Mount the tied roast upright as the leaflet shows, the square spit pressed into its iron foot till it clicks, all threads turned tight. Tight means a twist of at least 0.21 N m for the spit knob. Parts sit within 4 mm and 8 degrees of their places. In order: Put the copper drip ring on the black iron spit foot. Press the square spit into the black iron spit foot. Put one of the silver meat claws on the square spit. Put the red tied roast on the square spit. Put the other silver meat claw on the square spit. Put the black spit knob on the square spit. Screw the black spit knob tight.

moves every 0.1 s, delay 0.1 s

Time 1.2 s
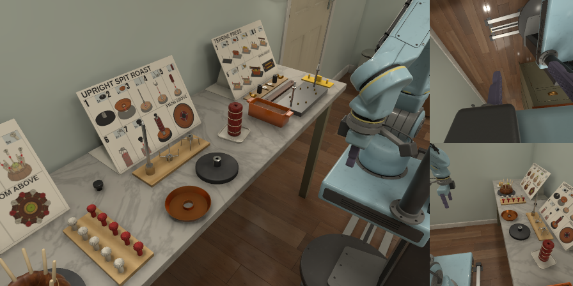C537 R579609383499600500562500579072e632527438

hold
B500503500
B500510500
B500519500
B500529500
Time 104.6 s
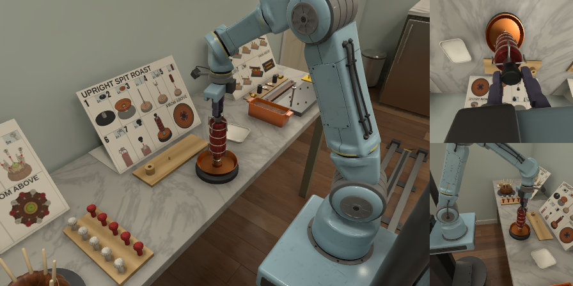C537 R509620459500600500461500408035e553532400

hold
R500497500
R501487501
R501475502500500500509
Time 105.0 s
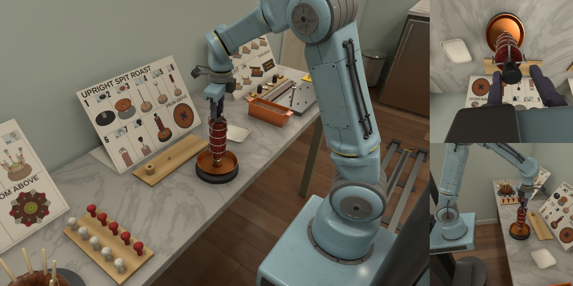C537 R509619459500600500461500408044e553532400

R501464502
R500461501500500500513
R500463501
R500469501
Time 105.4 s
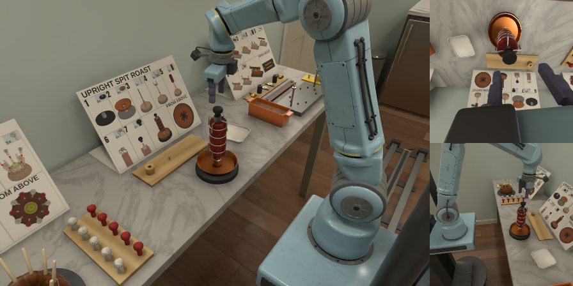C537 R509603460499600500461500408058e557530398

R500478500
R500486500
hold
R500499500500500499503
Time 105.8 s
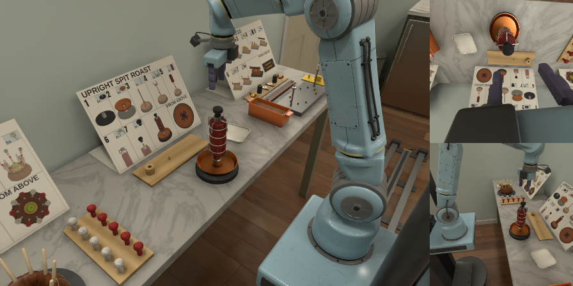C537 R510595460499600500461500408058e559529397

R500500500
R500500500500500500500
hold
hold
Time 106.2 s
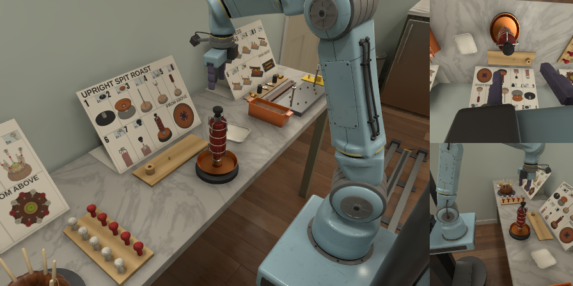C537 R510595460500600500461500408061e559529397

hold
hold
hold
hold
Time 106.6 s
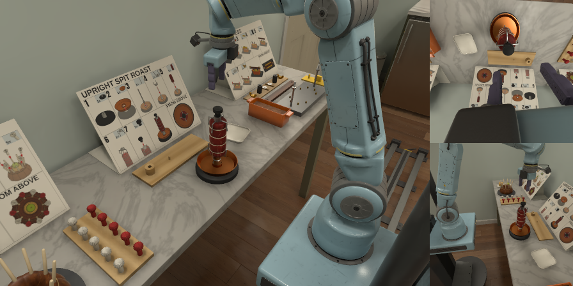C537 R510595460500600500461500408061e559529397

hold
hold
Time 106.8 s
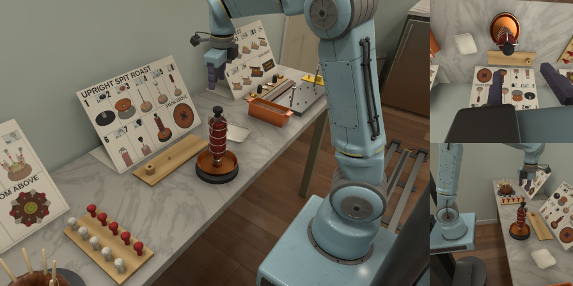C537 R510595460500600500461500408061e559529397

hold
hold
hold
hold
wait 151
done
